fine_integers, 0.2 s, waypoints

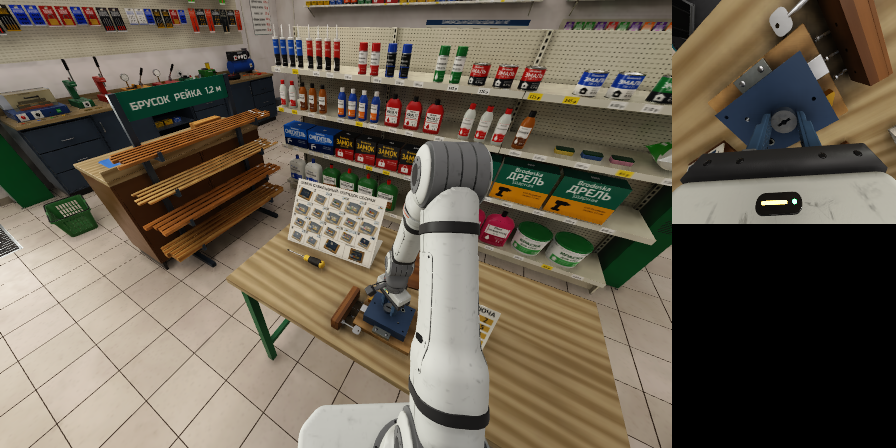R 467 -45 72, 0 -1 -100, 89 46 -1, 35. Base. Camera 9 148 824, 77 -2 -64, -3 -100 0
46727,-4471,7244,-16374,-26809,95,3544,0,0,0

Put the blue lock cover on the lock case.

46745,-4461,7123,-16385,-26799,103,4479,-17,-5,5
